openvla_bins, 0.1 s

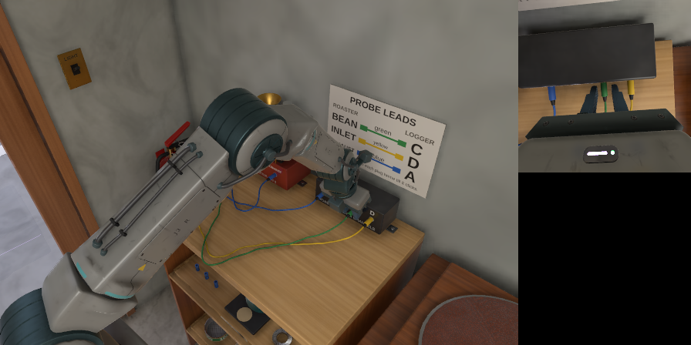R 235 99 1023, 33 53 78, 71 41 -58, 25. Base. Camera 1629, -5 -78 -63

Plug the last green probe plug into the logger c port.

124 123 120 128 128 128 59 128 128 128
